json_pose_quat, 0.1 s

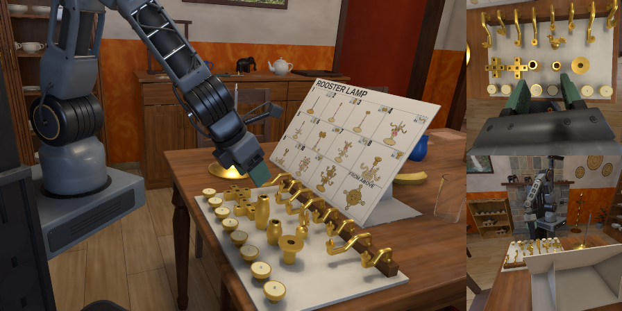R 181 -409 940, 48 -30 -83, -53 -85 -1, 54. Base. Camera -407 -669 1211, 83 44 -35, 48 -88 4
{"arm": {"position": [0.181, -0.409, 0.940], "rotation": [0.079, 0.918, -0.266, 0.283], "gripper": 0.054}, "base": [0.000, 0.000, 0.000]}

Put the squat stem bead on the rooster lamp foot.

{"arm": {"position": [0.179, -0.432, 0.906], "rotation": [0.110, 0.893, -0.300, 0.318]}}
